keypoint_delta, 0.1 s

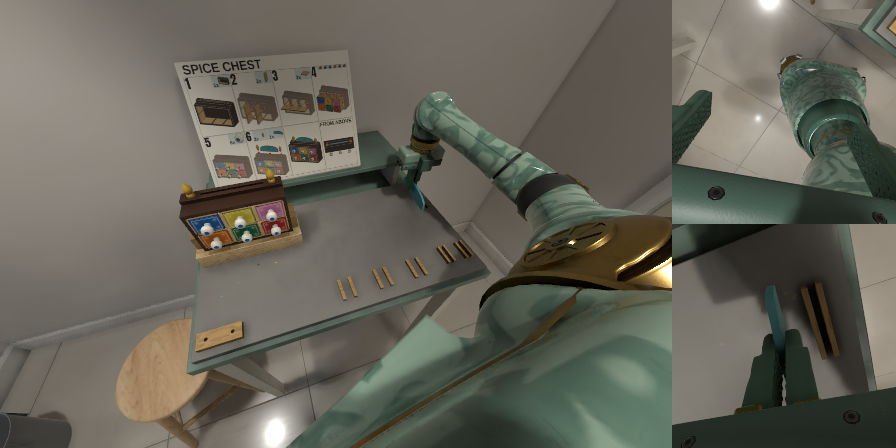R 225 424 534, 1 100 2, 98 -2 20, 5. L -348 218 -74, 0 100 0, 79 0 61, 110. Base. Head -37 49. Camera 1304, 0 75 66, 100 0 0

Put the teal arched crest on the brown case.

R449470475502501501494501493 L500500500 B500500500 E501500
